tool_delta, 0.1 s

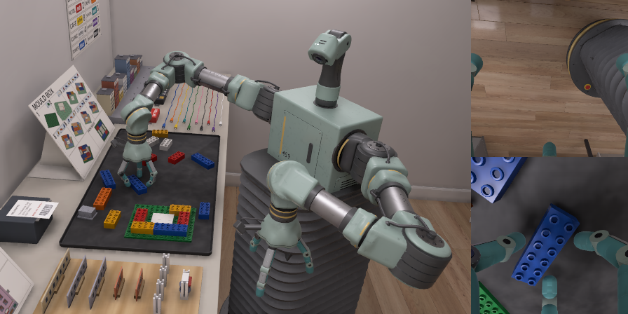R -263 814 1284, 0 100 0, 80 -1 59, 59, tips 0 -37 146, 33 19 146, -33 19 146. L 144 710 783, 0 100 0, -55 0 83, 142, tips 0 82 147, 71 -41 147, -71 -41 147. Base. Camera 843, 4 48 88, 100 -8 0

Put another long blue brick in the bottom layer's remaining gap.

R500500501500500500499t500501500i499499500m501499500 L500500500500500500500 B500500500
